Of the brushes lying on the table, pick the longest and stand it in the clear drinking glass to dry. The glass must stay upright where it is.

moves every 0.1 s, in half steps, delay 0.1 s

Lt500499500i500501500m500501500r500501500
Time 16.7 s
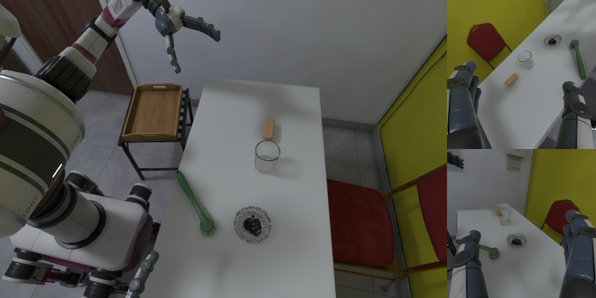C555 R479622260566507575574481436126t500425645i523574647m500574647r477574647e373602178 L479608409565549442424540449126t500576645i523426647m500426647r477426647e383628466

L508502487502498500500t500491500i500509500m500509500r500509500
L523506466506496499500t500488500i500512500m500512500r500512500
L540512444508494501500t500489500i500511500m500511500r500511500
L552516426510492501500t500491500i500511500m500511500r500511500
L557518415512490500500t500493500i500511500m500511500r500511500
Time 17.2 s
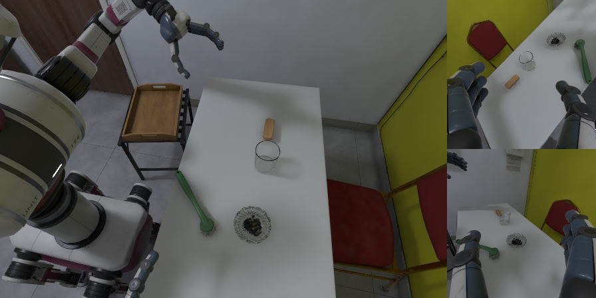C555 R479622260566507575574481436126t500425645i523574647m500574647r477574647e373602178 L486610399567553447426542448105t500563646i523440647m500440647r477440647e392621468

L559520407514490500500t500494500i500511500m500511500r500511500
L559520405516488500500t500494500i500511500m500511500r500511500
L559520403516488500500t500493499i500511500m500511500r500511500
L553522402516488500500t500492499i500511500m500511500r500511500
L546526398516488498500t500491500i500504500m500504500r500504500
